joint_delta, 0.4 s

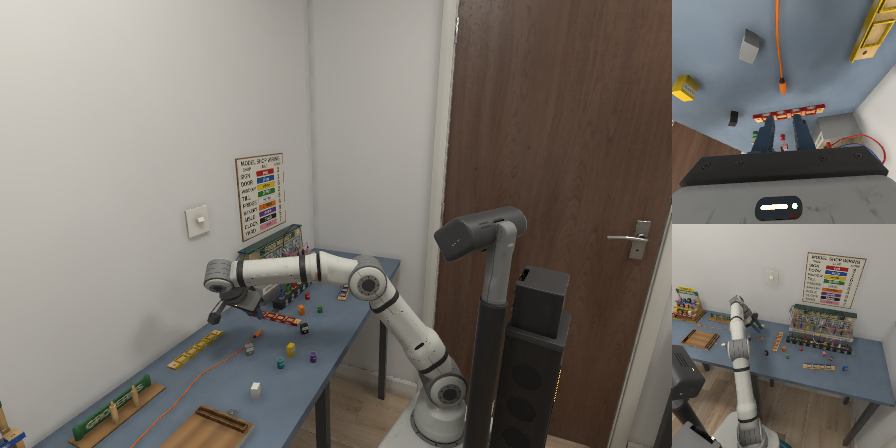R joints -41 29 64 -33 101 -63, 551 268 87, 17 -56 -81, 97 22 6, 26. Torso joints 148. Base. Camera -205 836 622, 59 -76 -27, -79 -61 -1

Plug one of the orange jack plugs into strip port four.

R480520502484509481500 B500500500
